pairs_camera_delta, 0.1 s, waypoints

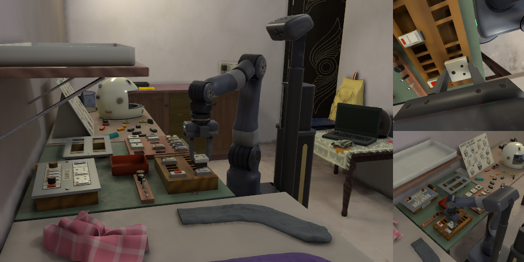R 13 86 1241, -2 97 25, 96 -5 27, 48. Base. Camera 462, 1 -97 -25

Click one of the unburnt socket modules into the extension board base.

position x=-1 y=+5 z=+1 rotation rx=+0.0 ry=+0.0 rz=+0.0 grip=-9 | base forward=+0 left=+0 turn_left=+0.0
